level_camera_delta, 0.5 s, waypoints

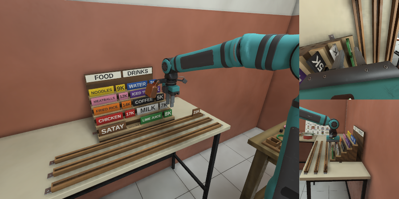R 111 370 781, 0 100 0, 45 0 -89, 32. Base. Camera 463, -1 40 92, 100 2 0

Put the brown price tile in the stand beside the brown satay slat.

R662496522500500500500 B500500500
